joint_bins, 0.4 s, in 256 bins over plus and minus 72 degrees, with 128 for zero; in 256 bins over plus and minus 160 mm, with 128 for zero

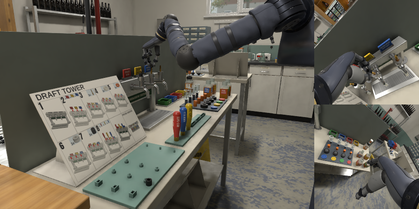R joints 111 94 -89 129 -99 78 -144, 420 -380 1226, 0 0 -100, 100 0 0, 96, tips 15 -12 123, 21 106 124, 4 106 125, -13 107 122, -28 104 102. L joints 55 33 -35 90 26 -95 46, 656 288 1122, 2 1 -100, -92 -39 -2, 10, tips 15 -34 124, 24 -58 126, 7 -59 126, -10 -42 56, -22 -42 51. Torso joints 822. Base. Camera -282 1060 1233, 73 -63 -26, -65 -76 0

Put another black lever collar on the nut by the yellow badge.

128 128 128 128 128 128 128 255 128 128 128 128 128 128 128 128 128 128 128 128 128 128 128 124 128 127 127 126 132 129 0 129 128 129 128 128 128 128 128 128 128 127 128 128 128 128 128 128 128 128
